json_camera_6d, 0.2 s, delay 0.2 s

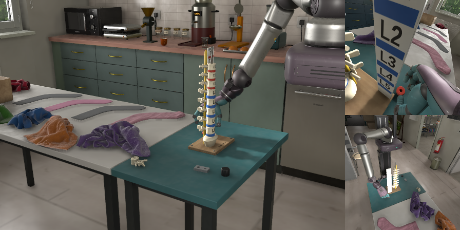R 135 50 1533, -12 99 -3, -93 -10 35, 22, tips 16 21 107, 17 73 108, 6 44 75, -10 40 66, -21 39 59. Base. Camera 561, -1 -95 -32
{"arm": {"position": [0.135, 0.050, 1.533], "rotation": [-0.346, -0.072, -0.935, -0.930, -0.104, 0.352], "gripper": 0.022, "thumb": [0.016, 0.021, 0.107], "index": [0.017, 0.073, 0.108], "middle": [0.006, 0.044, 0.075], "ring": [-0.010, 0.040, 0.066], "little": [-0.021, 0.039, 0.059]}, "base": [0.000, 0.000, 0.000]}

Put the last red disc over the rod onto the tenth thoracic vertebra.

{"arm": {"position": [0.129, 0.079, 1.545], "rotation": [-0.347, -0.072, -0.935, -0.930, -0.104, 0.353], "gripper": 0.014, "thumb": [0.017, 0.026, 0.107], "index": [0.018, 0.067, 0.108], "middle": [0.006, 0.044, 0.075], "ring": [-0.010, 0.040, 0.066], "little": [-0.021, 0.039, 0.059]}, "base": [0.000, 0.000, 0.000]}
